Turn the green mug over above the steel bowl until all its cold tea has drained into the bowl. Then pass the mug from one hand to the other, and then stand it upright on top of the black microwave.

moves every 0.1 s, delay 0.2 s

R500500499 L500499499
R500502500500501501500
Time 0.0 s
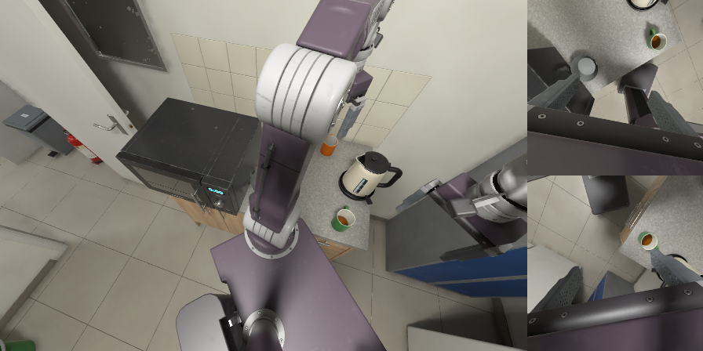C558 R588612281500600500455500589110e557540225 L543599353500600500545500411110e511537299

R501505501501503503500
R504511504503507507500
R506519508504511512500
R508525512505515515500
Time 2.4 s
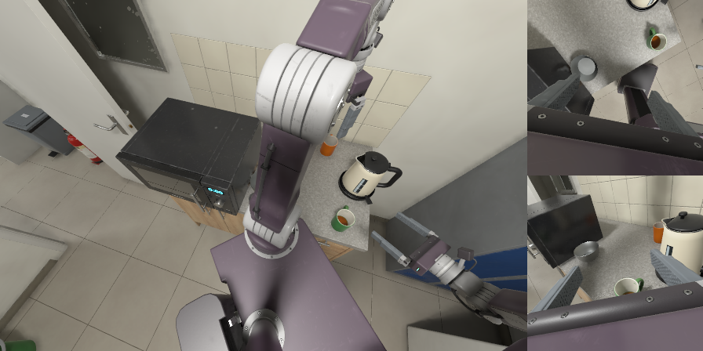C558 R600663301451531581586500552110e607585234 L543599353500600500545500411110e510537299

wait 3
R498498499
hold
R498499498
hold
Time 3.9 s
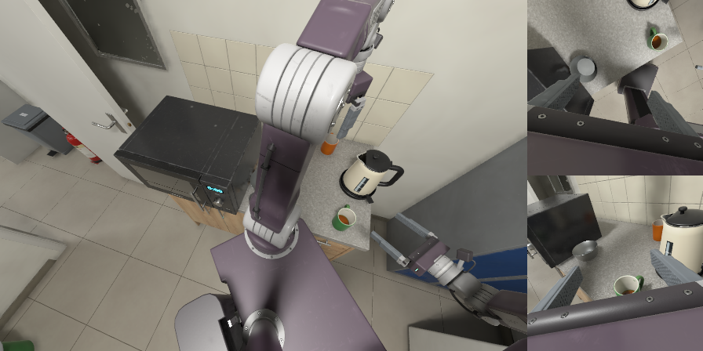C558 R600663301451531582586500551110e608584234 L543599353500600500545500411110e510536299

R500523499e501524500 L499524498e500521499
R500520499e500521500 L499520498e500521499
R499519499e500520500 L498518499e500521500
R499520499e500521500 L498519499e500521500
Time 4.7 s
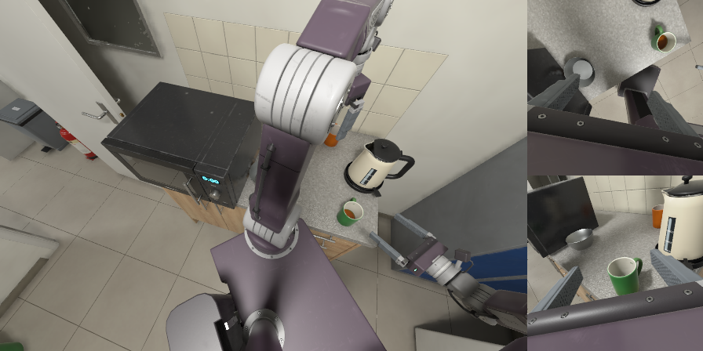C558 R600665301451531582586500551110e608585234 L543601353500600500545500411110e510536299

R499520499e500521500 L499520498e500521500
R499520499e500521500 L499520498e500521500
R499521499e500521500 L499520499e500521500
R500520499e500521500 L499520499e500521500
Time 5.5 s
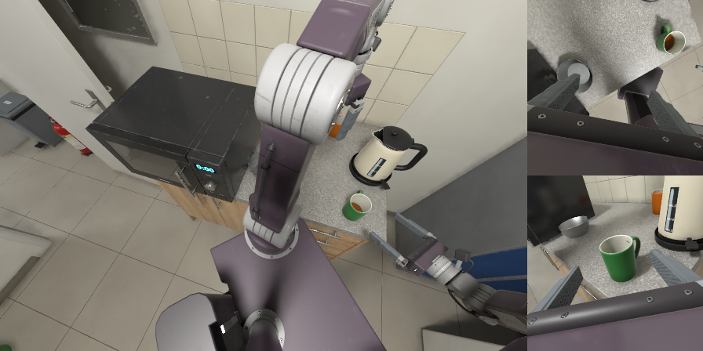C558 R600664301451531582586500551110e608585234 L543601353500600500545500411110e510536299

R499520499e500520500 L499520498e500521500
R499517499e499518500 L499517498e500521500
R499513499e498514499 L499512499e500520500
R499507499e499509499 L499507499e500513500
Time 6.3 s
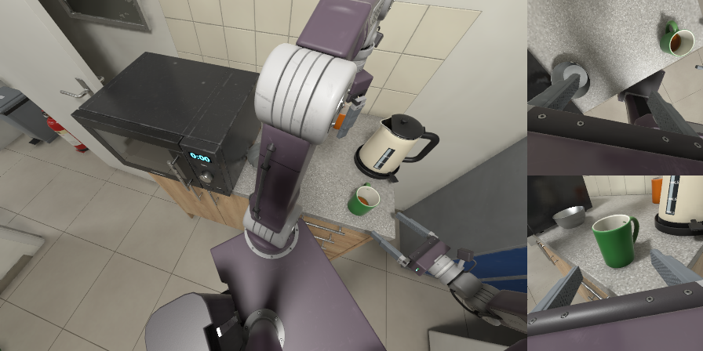C558 R600662301451531582586500551110e608584234 L543599353500600500545500411110e510537299

hold
R497501503
R494503509
R490506517
R486509523
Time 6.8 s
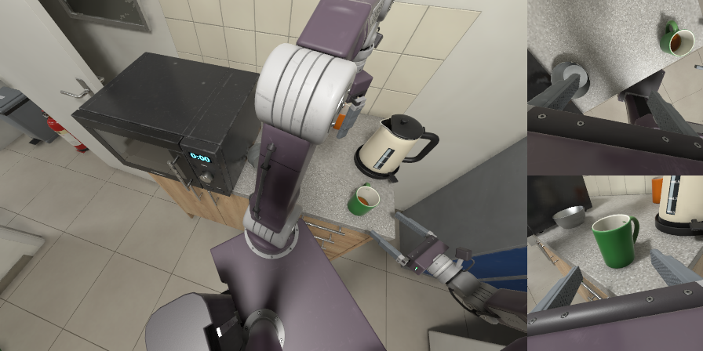C558 R599663303451531582586500551110e607585234 L543599353500600500545500411110e510537299

R484510527
R483510528
R484509527
R485508524
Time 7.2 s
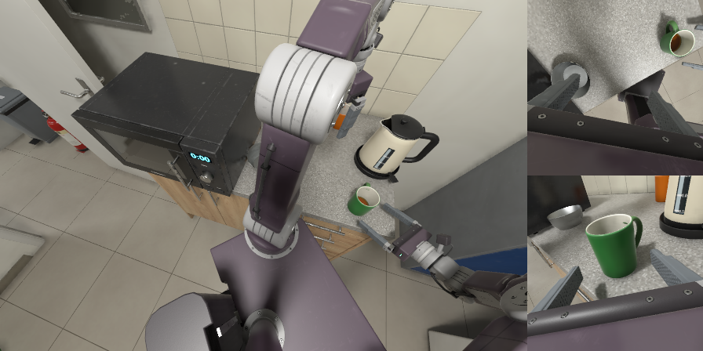C558 R593667313451531582586500552110e605588241 L543599353500600500545500411110e510537299

R487507520
R490506515
R493503509
R496501505
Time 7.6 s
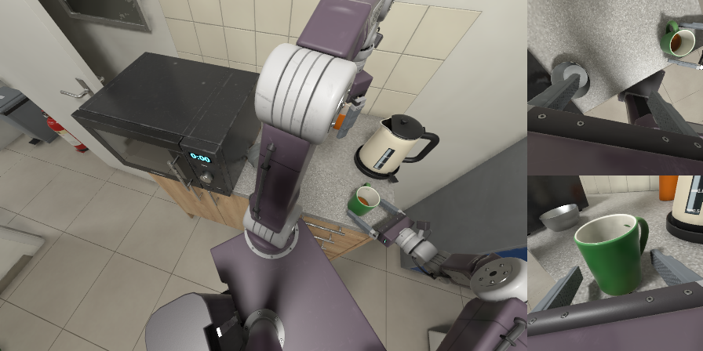C558 R588671323451531582586500552110e600592249 L543599353500600500545500411110e510537298

R498500502
hold
hold
R499499498500500500460
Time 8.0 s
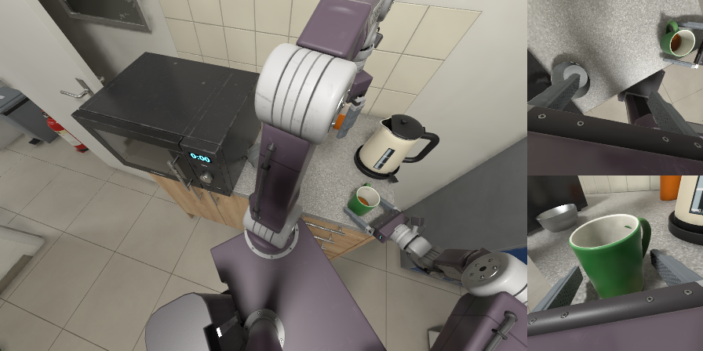C558 R586672326451531582586500551110e599593251 L543599353500600499545500411110e510537299

R499499499500500500460
R500499499500500500460
R500499499500500500460
R499499498500500500490
R499499498500500500490
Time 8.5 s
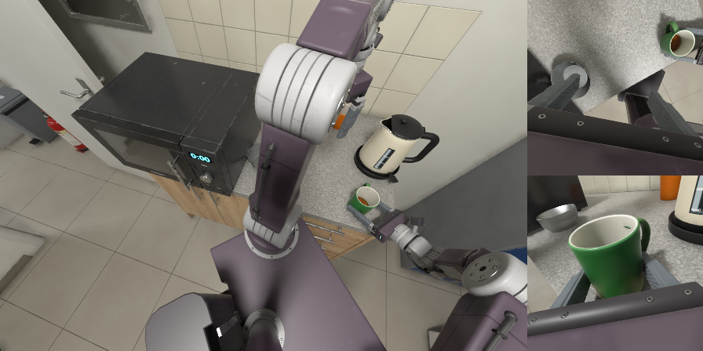C558 R586672326451531582586500551076e599593251 L543599353500600499545500411110e510537299

R500499498500500500490
hold
hold
hold
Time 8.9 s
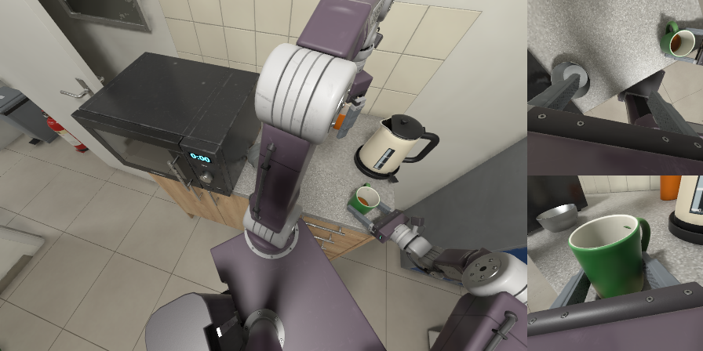C558 R586672325451531582586500551076e599593251 L543599353500600499545500411110e510537298

hold
hold
R499495499
R498490500
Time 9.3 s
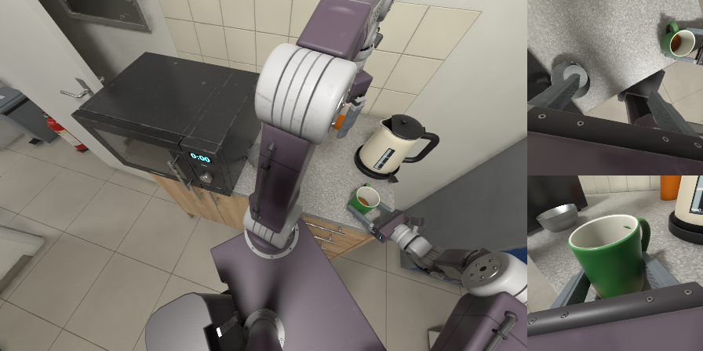C558 R586672325451531582586500551076e599593251 L543599353500600499545500411110e510537298

R496481502
R492473505
R483467510501499500500
R474465517
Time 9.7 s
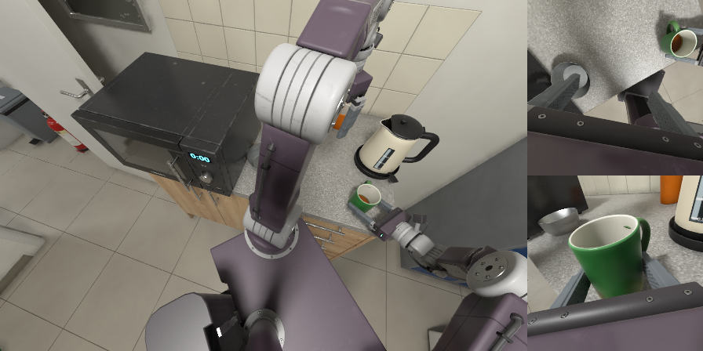C558 R585667326451531582586500551076e597590251 L543599353500600499545500411110e510537298

R468469522501498500500
R465474525
R463478526501498500500
R461482527
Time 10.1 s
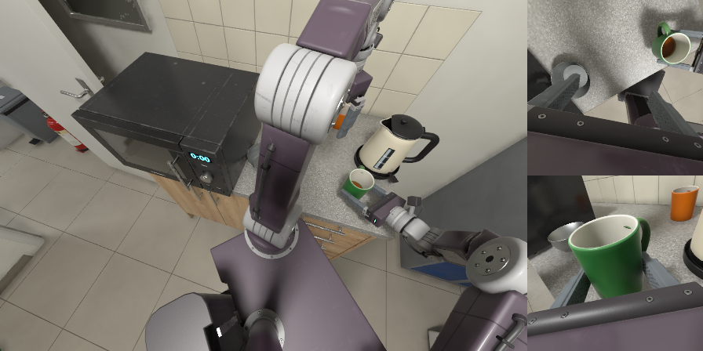C558 R574654335450531581585500553076e589578254 L543599353500600499545500411110e510537298

R460486528501499501500
R460489528500499501500
R460492528500498500500
R459494529
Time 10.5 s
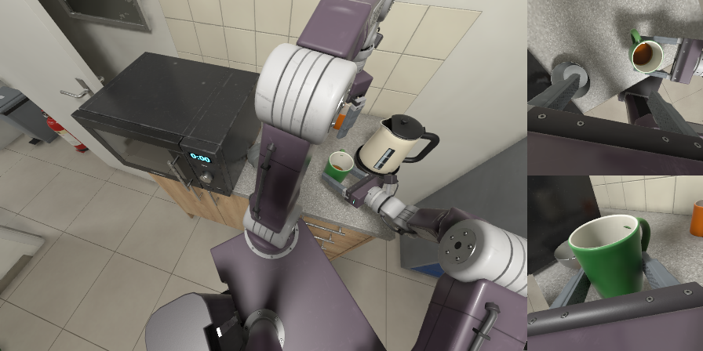C558 R558647347448531580584501554076e577574259 L543599353500600499545500411110e510537298

R459497529501499500500
R459498529
R460500529
R461502528501499500500
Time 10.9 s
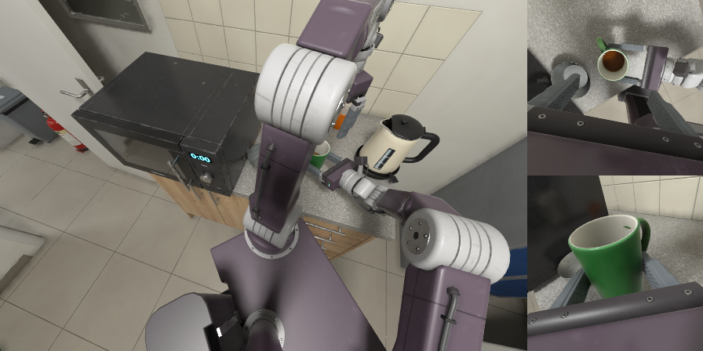C558 R540646360446531578583501556076e566576265 L543599353500600500545500411110e511537298

R463504526
R467504523
R473504519
R480503514
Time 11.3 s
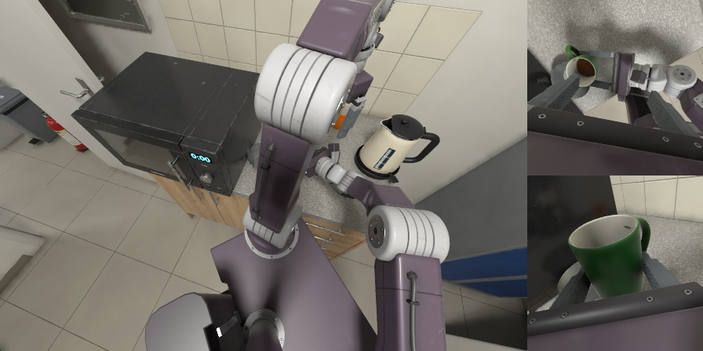C559 R524648373445531578582500557076e556584271 L543599352500600500545500411110e511537298

R487502509
R493501505
hold
R500499499
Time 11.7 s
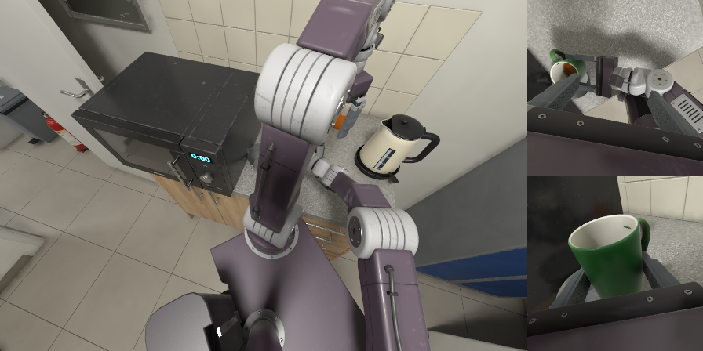C559 R516649379445531578582500557076e551590274 L543599352500600500545500411110e511537298

hold
hold
hold
hold
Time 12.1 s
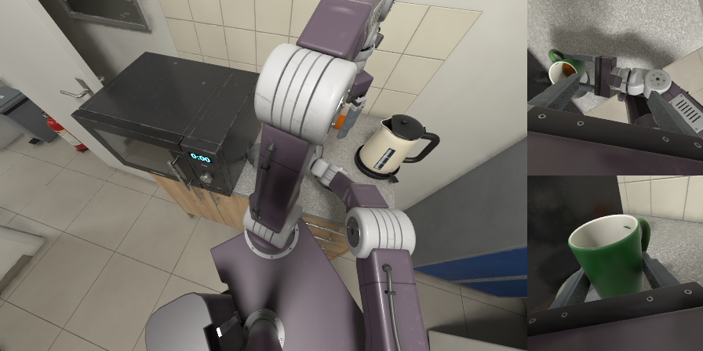C559 R516650379446531578582500557076e550591274 L543599352500600499545500411110e511537298

R501498498
hold
hold
hold
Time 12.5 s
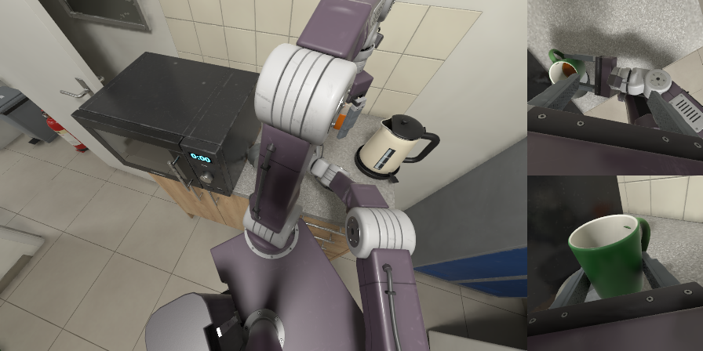C559 R516650379446531578582500557076e550591274 L543599352500600499545500411110e511537298

R501498500502498497500
R503497502505497494500
R505496505509496489500
R506495507513494484500
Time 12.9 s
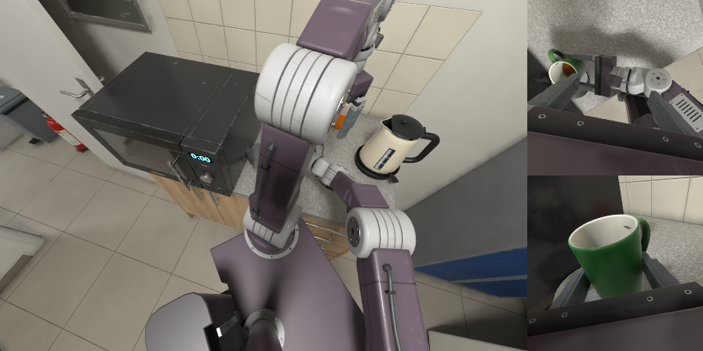C559 R516650380445531578581497559076e551592274 L543599352500600499545500411110e511537298

R506494510517492480500
R506493511520491478500
R504494510522492478500
R503495508522492478500
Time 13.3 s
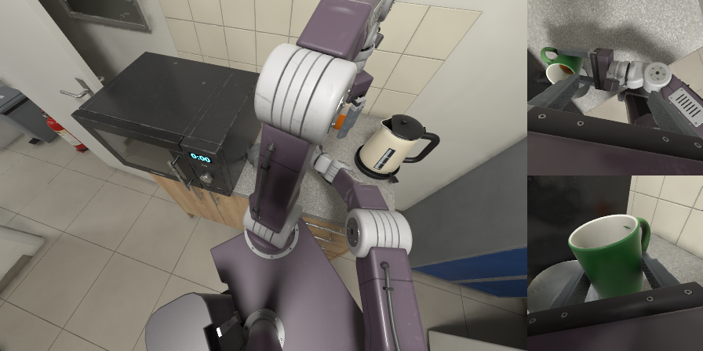C559 R519648384445529578570465562076e552595275 L543599352500600500545500411110e511537298

R501495506521493480500
R500495504519494482500
R499496503517496484500
R499497501515496486500
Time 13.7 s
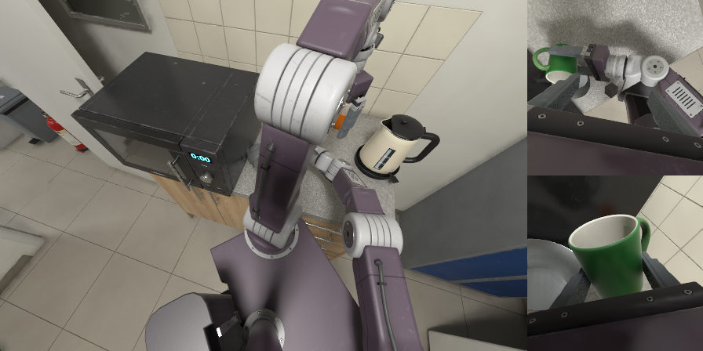C559 R520647388444522580546428552076e553603275 L543599352500600499545500411110e511537298

R498497500513497488500
R498497499512497489500
R498497498512497489500
R498497497512498489500
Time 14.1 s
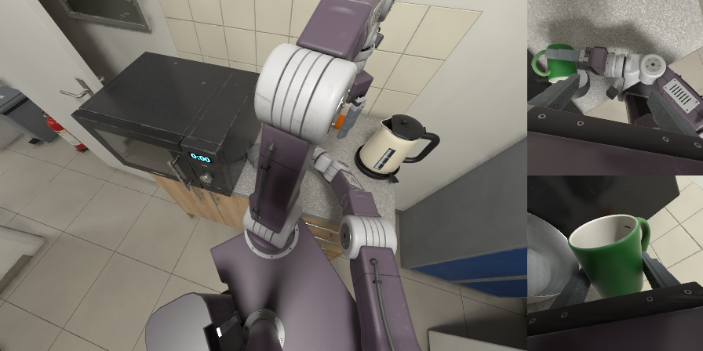C559 R519646389444517581526411537076e553607276 L543599352500600499545500411110e511537298

R497498496512498489500
R496497496512498489500
R496497496512498489500
R496497495512498488500
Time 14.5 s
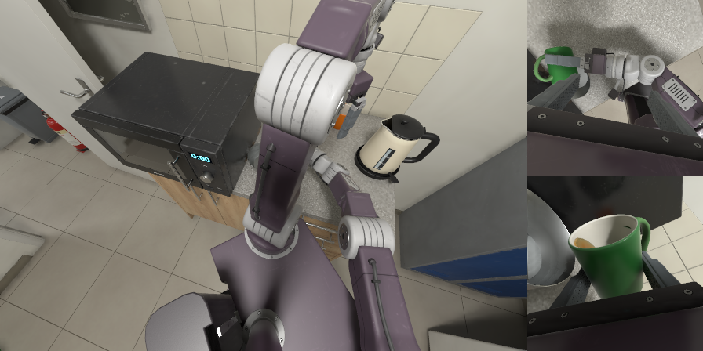C559 R518645389443512581509403521076e552609276 L543599352500600499545500411110e511537298

R496496494511498488500
R495495494511499489500
R494495493512499488500
R493494492513498487500
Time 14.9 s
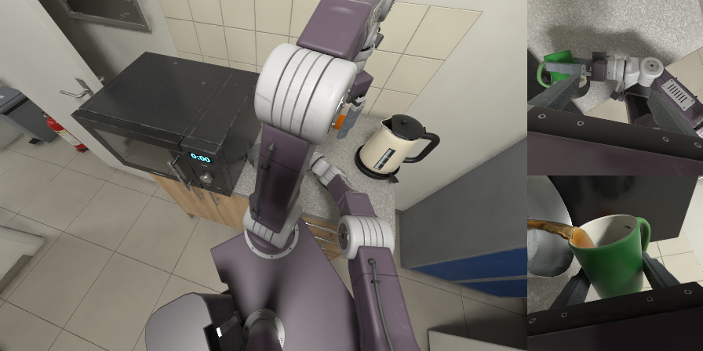C559 R517645387443509582491400504076e552608276 L543599352500600499545500411110e511537298

R492493490513498485500
R491492488515499483500
R491494487515499482500
R490495488513499483500
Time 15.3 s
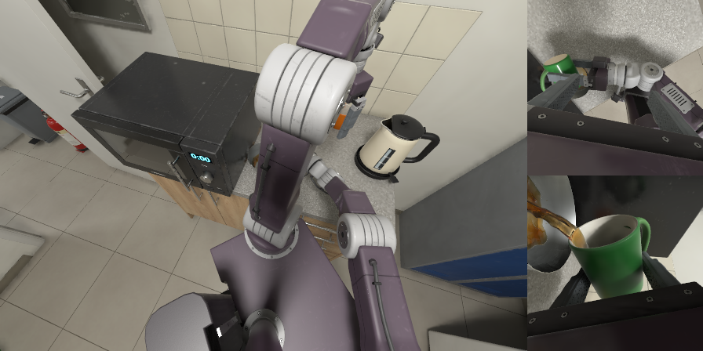C559 R514643384443505582470406485076e550604276 L543599352500600499545499411110e511537298

R492496491510499487500
R495498494506499492500
R498499496503499497500
hold
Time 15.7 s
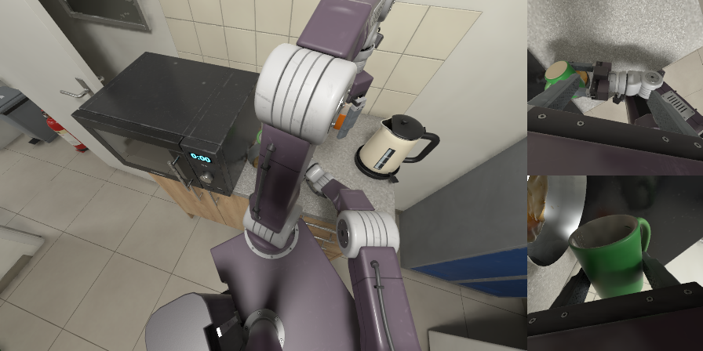C558 R510642380443504582451418469076e548598275 L543599352500600499545500411110e511537298

hold
hold
hold
R500498499
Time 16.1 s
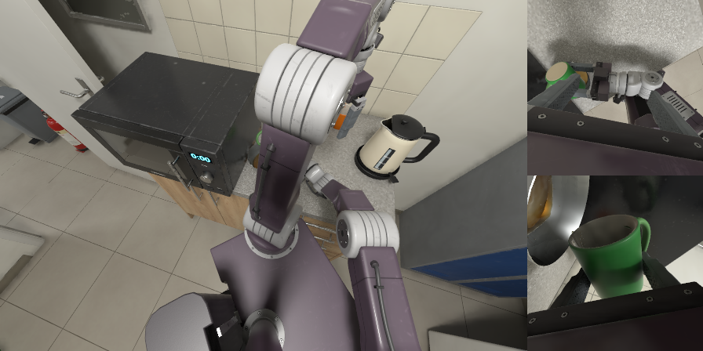C559 R510642380442503582450420468076e548598275 L543599352500600499545500411110e511537298

hold
hold
hold
hold
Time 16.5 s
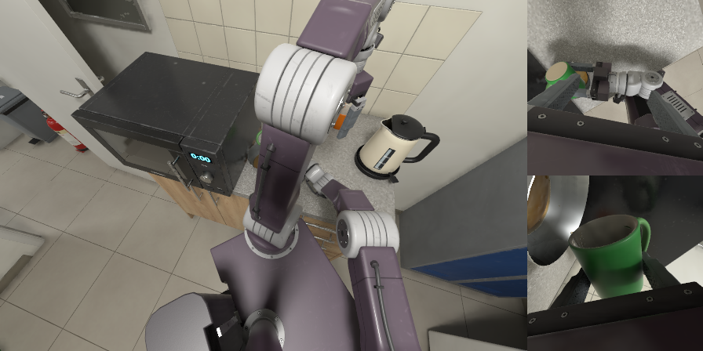C559 R510642380442503582450420468076e548598275 L543599352500600499545500411110e511537298

hold
hold
hold
hold
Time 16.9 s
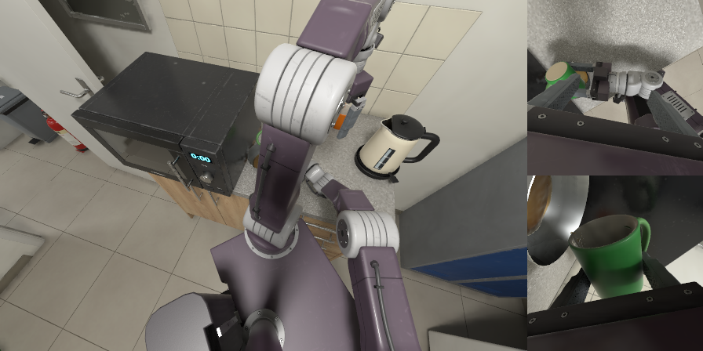C559 R510642380442503582450420468076e548598275 L543599352500600499545500411110e511537298

hold
hold
hold
hold
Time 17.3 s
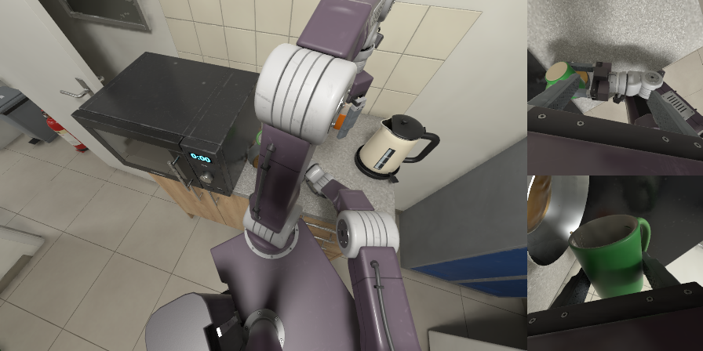C559 R510642380442503582450420468076e548598275 L543599352500600499545500411110e511537298

hold
hold
hold
hold
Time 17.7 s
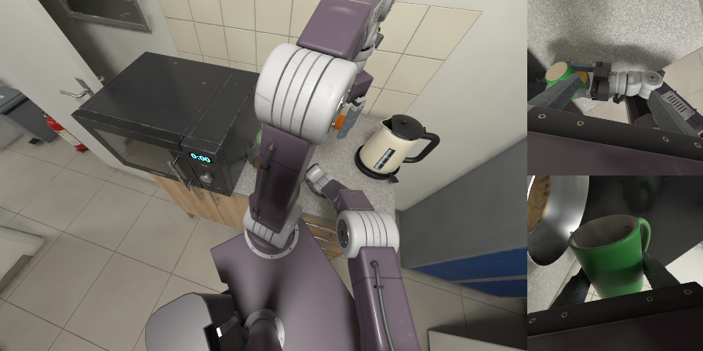C559 R510642380442503582450420468076e548598275 L543599352500600499545500411110e511537298

hold
hold
hold
hold
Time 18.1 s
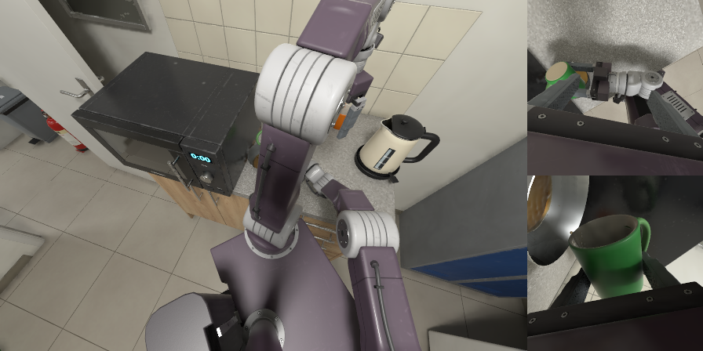C559 R510642380442503582450420468076e548598275 L543599352500600499545500411110e511537298

hold
hold
hold
hold
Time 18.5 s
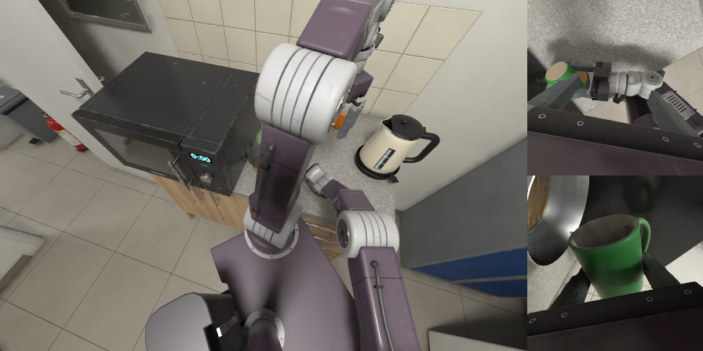C559 R510642380442503582450420468076e548598275 L543599352500600499545500411110e511537298

hold
hold
hold
hold
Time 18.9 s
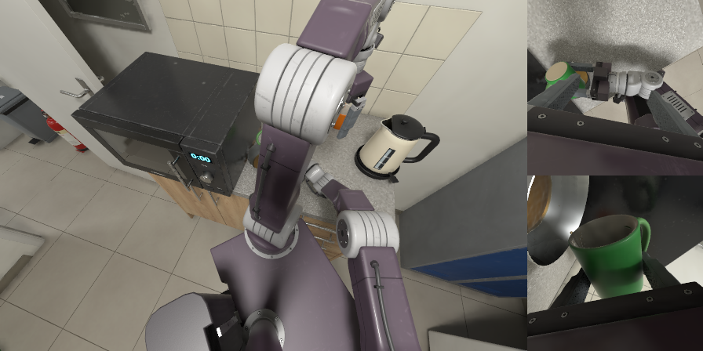C559 R510642380442503582450420468076e548598275 L543599352500600499545500411110e511537298

hold
hold
hold
hold
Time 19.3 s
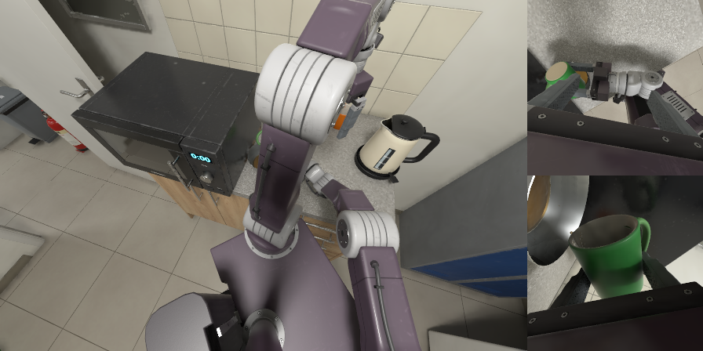C559 R510642380442503582450420468076e548598275 L543599352500600499545500411110e511537298

hold
hold
R501498499499500502500 L499497499500500499500
R502497501497500504500 L498495499500499498500
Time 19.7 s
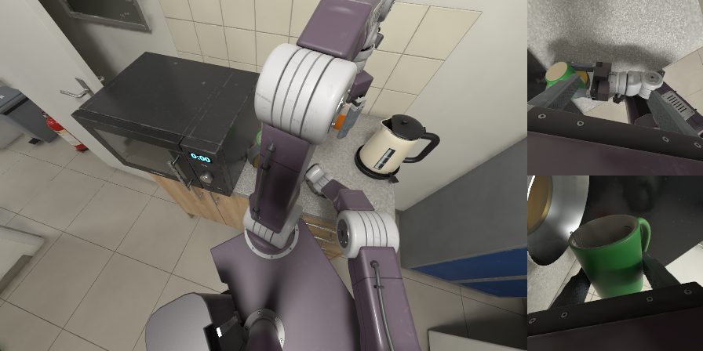C559 R510642380442503582450420468076e548598275 L543599352500600499545500411110e511537298

R504496503493500509500 L495492499500499496500
R507495504489500514500 L493489500500498493500
R509493503485500517500 L491486500501498492500
R511491503483500518500 L490485500501498491500
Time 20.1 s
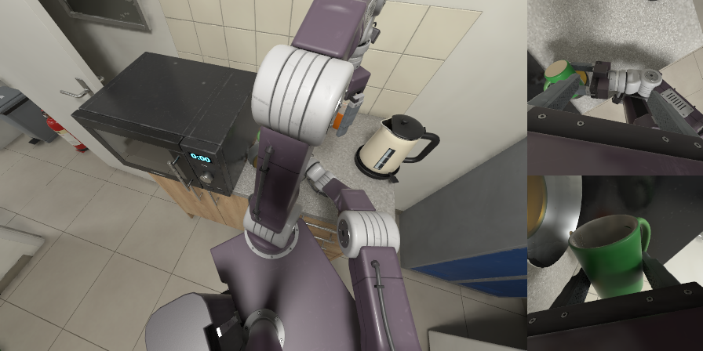C559 R511641381442504581458413474076e549599275 L542597353505600499546497411110e510537297

R513488502482501519500 L490484500501498491500
R514488501482502519500 L491484501502498491500
R513488500482502519500 L491483501502498491500
R514486500482502519500 L490483501502499491500
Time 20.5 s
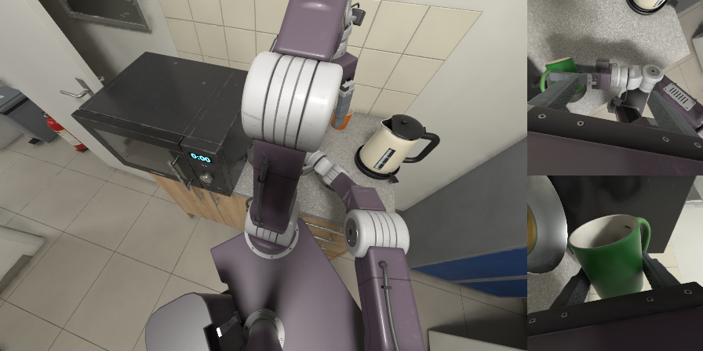C559 R516637383441509580484401499076e552597275 L538590354518598501548492413110e507537294

R514485499481503519500 L491484501503499491500
R513484497481503519500 L491483501503499491500
R514483496481504518500 L491483501504499492500
R513481496481505518500 L491483501504499492500
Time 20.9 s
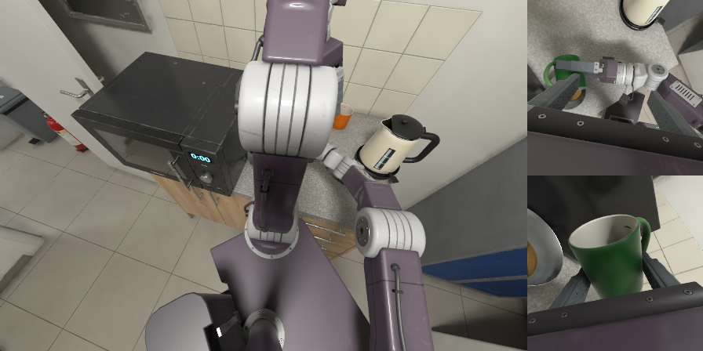C559 R522632383441514579512404526076e555592274 L534584355532595505548488413110e505536291

R512479496481506518500 L491483502504499492500
R512478495482507518500 L490483502505500493500
R511476494482508518500 L490483502506500493500
R509474492482508518500 L490483501506500493500
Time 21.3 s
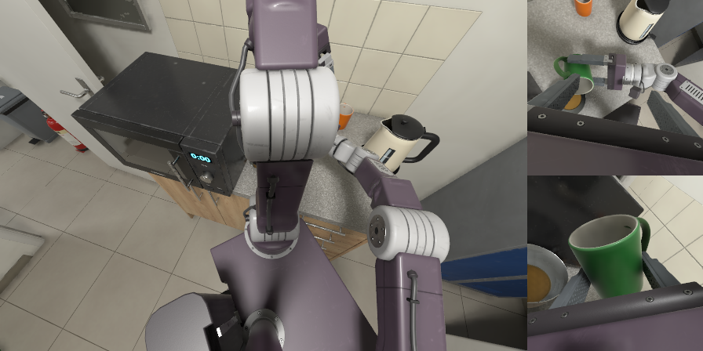C558 R528625382442521579539422549076e558585271 L530576356544589510548487413110e505536289

R508472491483509518500 L490482501506500493500
R506469490484510518500 L490482502506500493500
R504466489484511517500 L489483502507500494500
R502464488485511517500 L489483501507500494500
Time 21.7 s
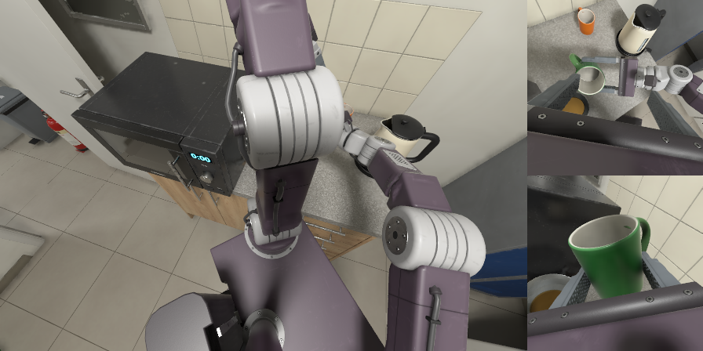C558 R532614379446527580564450559076e558574267 L526569358553583518546490412110e505536288

R500461486487511518500 L489483501507500495500
R498460485489511517500 L489484501507500495500
R496464486492510514500 L491486500507500496500
R495470488494508511500 L493489500506500497500
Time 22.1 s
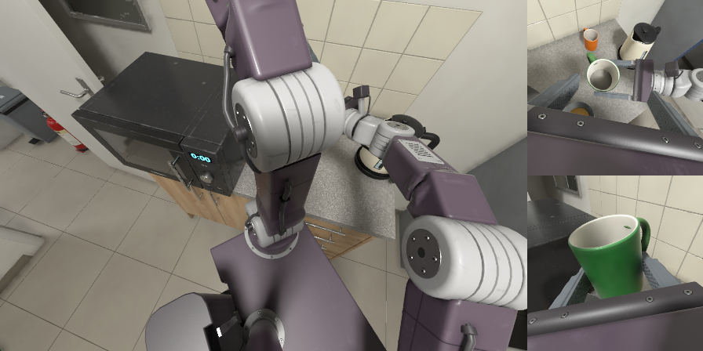C558 R532599374452531582582482554076e556562259 L521562359560576526545495411110e505536288

R497478491496506508500 L495492499504500498500
R498485494498503505500 L497495500502500499500
hold
hold
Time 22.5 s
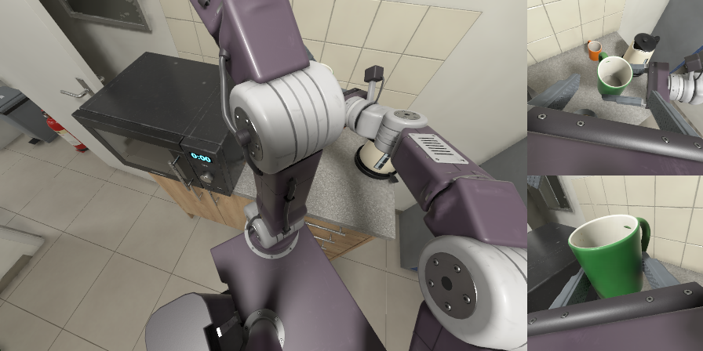C558 R531588370457531585589499545076e553554251 L518558360563571532545500411110e505536288

R501499499
L501499498
hold
hold
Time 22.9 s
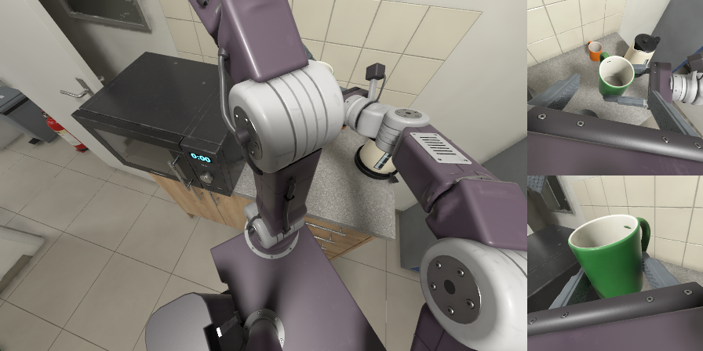C558 R530587370457531585589500545076e552553250 L517558360563571532545500411110e504536288

L501499497
L501499497
hold
hold
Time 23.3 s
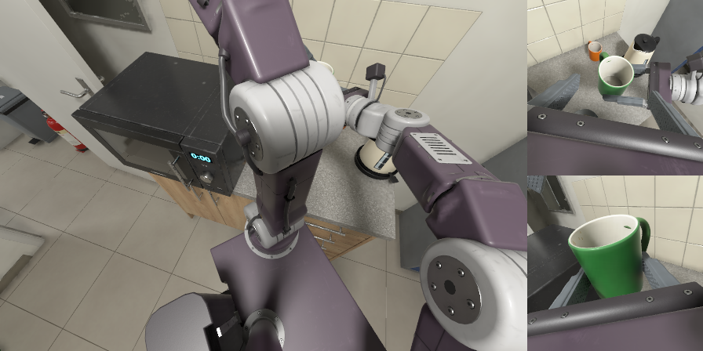C558 R530587370457531585589500545076e552553250 L518557359563571532545500411110e505536288

L504502500
L508507502
L514514505
L519520507
